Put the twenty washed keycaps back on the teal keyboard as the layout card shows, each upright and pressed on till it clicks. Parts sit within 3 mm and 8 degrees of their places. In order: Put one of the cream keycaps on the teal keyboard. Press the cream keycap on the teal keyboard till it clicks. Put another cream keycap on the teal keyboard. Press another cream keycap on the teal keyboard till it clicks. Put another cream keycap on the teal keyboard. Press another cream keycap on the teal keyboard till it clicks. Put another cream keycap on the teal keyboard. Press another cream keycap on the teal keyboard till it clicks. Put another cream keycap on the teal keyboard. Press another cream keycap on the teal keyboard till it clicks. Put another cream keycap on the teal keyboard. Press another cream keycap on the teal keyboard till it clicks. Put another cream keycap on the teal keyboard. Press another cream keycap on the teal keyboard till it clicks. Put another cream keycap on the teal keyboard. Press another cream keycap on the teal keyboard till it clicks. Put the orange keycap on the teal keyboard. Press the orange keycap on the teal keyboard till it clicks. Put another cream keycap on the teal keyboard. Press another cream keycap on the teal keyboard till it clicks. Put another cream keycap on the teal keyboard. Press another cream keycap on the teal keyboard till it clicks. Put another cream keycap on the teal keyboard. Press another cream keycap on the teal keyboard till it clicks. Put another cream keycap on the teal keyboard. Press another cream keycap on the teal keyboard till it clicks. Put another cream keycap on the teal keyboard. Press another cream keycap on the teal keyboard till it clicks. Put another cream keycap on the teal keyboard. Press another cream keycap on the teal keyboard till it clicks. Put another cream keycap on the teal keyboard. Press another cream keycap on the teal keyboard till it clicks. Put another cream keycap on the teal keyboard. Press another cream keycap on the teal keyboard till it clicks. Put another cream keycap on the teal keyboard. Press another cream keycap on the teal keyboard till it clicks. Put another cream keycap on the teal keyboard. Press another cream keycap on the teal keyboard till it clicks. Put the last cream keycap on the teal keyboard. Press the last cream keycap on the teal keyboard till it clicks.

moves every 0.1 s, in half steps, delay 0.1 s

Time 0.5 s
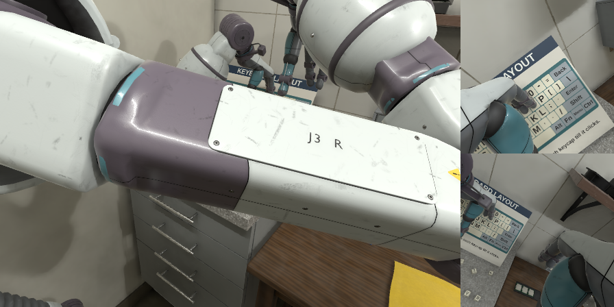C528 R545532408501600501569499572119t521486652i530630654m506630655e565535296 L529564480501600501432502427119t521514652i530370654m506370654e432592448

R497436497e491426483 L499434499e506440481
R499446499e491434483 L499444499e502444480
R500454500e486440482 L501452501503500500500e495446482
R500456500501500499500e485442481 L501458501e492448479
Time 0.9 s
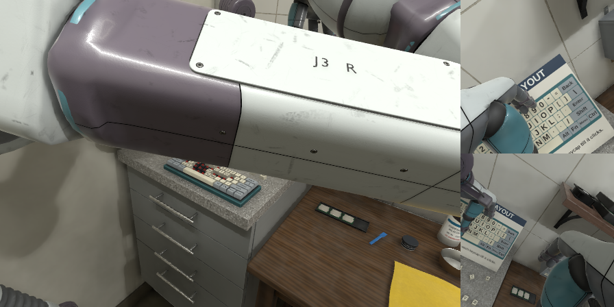C528 R544519408502600501569498572119t521486652i530630654m506630655e563519293 L529551479502600502432503427119t521514652i530370654m506370654e432579444

R500456500e483442480 L501458499500500500500e490448478
R499466499501500501500e481446480 L500468497e489450476
R500480500500500503500e481452480 L499484499499500501500e486458471
R503498503497500503500e481466483 L500504500497500503500e483472468
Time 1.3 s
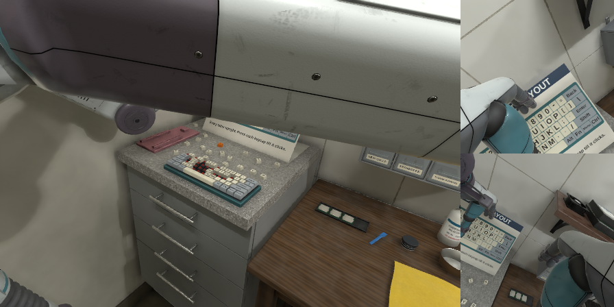C528 R544511408502600501569498572119t521486652i530630654m506630655e559507289 L529543479502600502432502427119t521514652i530370654m506370654e430568438

R504514504e488488492 L501518501e490492478
L500516503
R503504503500500500500
R501488501
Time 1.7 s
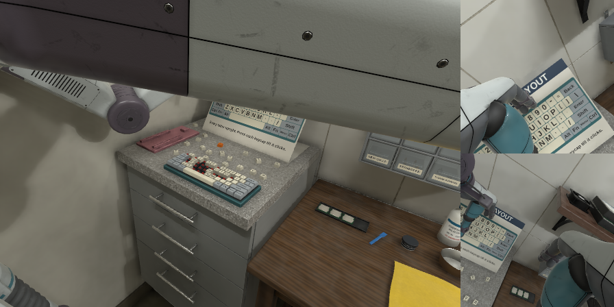C528 R545514408500600500569500572119t521486652i530630654m506630655e557506288 L529547479500600500432500427119t521514652i530370654m506370654e429568435

hold
B500499501
B501495504
B502490509
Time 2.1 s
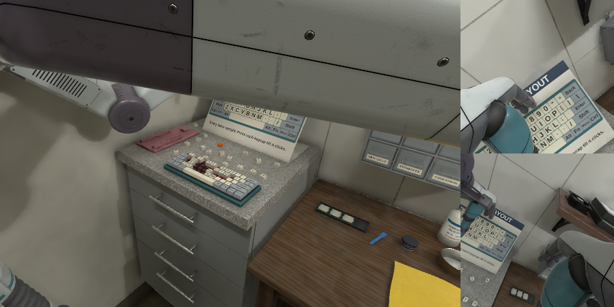C528 R544513409501600500569499573119t521486652i530630654m506630655e558506288 L529546480501600501432501427119t521514652i530370654m506370654e429567435

B503484514
B505478519
B506473523
L504498498 B507469526
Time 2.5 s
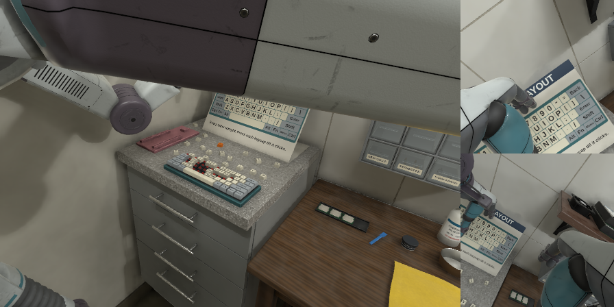C528 R548513412501600500564499576119t521486652i530630654m506630655e568506292 L529546482501600501436501423119t521514652i530370654m506370654e431567432

B507467529
B508466530
B508466530
B508466530
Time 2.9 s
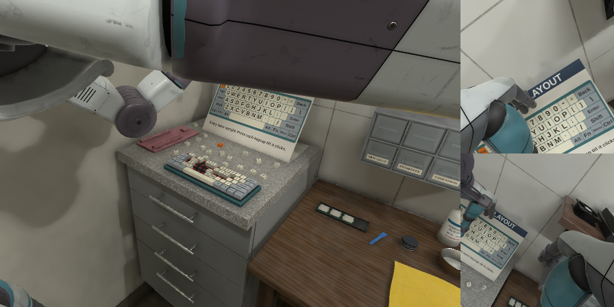C528 R554513418501600500557499582119t521486652i530630654m506630655e585506300 L528546485501600501443501418119t521514652i530370654m506370654e436567427

B507468528
B507471526
B506475522
B504479518
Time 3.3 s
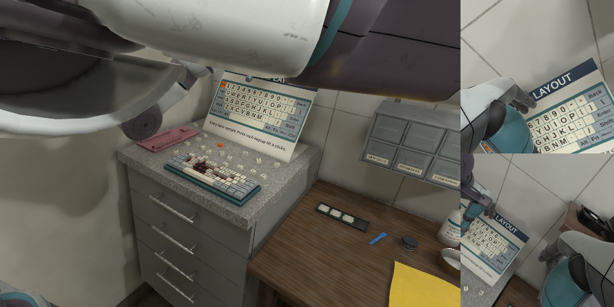C528 R559513423501600500551500586119t521486652i530630654m506630655e598506309 L528546489501600501450501413119t521514652i530370654m506370654e440567423

B503485513
B502491508
hold
hold
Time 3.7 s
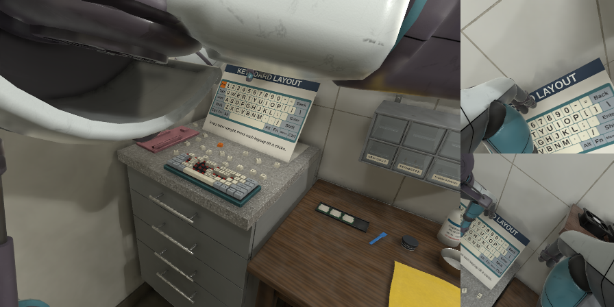C528 R561513425500600500548500588119t521486652i530630654m506630655e603506312 L528546490500600501452501412119t521514652i530370654m506370654e441567422

L494500497499500499500
L482504475495504490500e466518502
L469512448489506479500e425538505
L449522419483510468500e387556500
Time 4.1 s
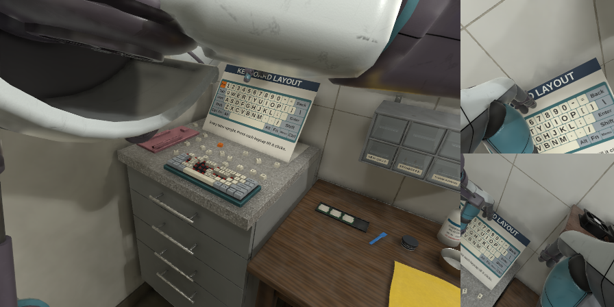C528 R560513425501600500548499588119t521486652i530630654m506630655e603506311 L524547484508600497450502413119t521514652i530370654m506370654e433571423

L435528398478512461500e355562493
L431532389477514460500e346564477
L432536384475514462500e374576437
L435540384476512464500
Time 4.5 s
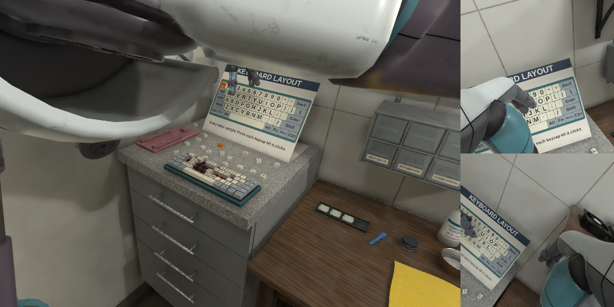C528 R559513425501600500548499588119t521486652i530630654m506630655e603506311 L511553460534592482443505418119t521514652i530370654m506370654e403586416

L439544386477512466500
L442546388479512467500
L441550390480510471500e378548384
L438554390482508473500e323512415
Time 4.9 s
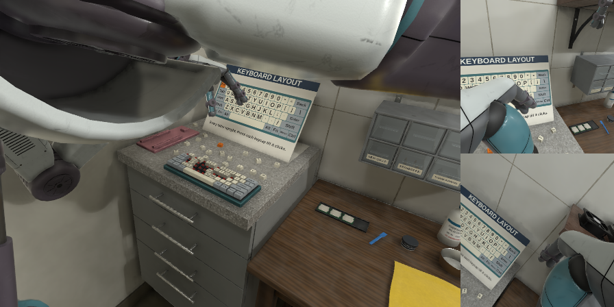C528 R560513425500600500548499588119t521486652i530630654m506630655e603506311 L499563435552578466438508422119t521514652i530370654m506370654e382601389

L435556390482508473500e289478435
L437562391482508475500e286452444
R492498503 L499494504500500497500 B500500500
hold
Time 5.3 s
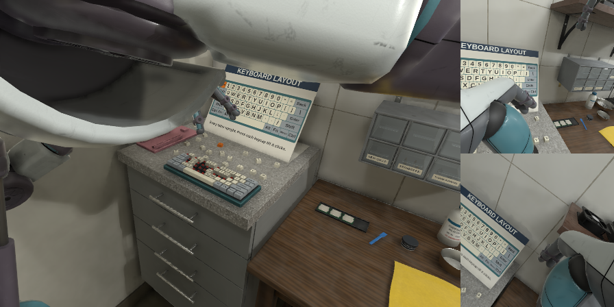C528 R560513425500600500548499588119t521486652i530630654m506630655e603506311 L496566426558572462437510423119t522514652i530370654m506370654e366601383

hold
R501502501 L500502500
hold
hold
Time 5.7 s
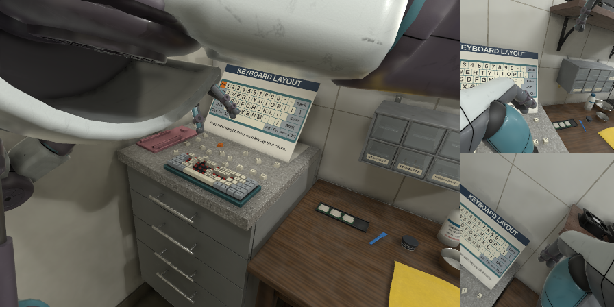C528 R560513425501600500548499588119t521486652i530630654m506630655e603506311 L496566425558572462437511423119t522514652i530370654m506370654e366601383

B500500501
B499499502
B499497502
B499495503
B499495504
